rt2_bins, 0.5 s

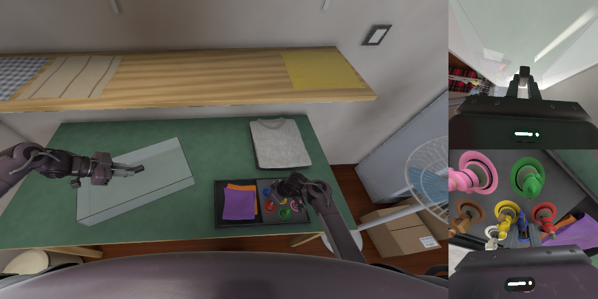R 428 -215 37, 18 15 -97, -65 76 0, 22. L 457 361 215, 29 -65 -71, 91 41 -1, 18. Base. Head 0 54. Camera 128 2 821, 58 0 -82, 0 -100 0

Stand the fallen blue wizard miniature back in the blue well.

0 128 128 128 130 128 128 220 128 128 128 128 128 128 255 128 128 128 128 128
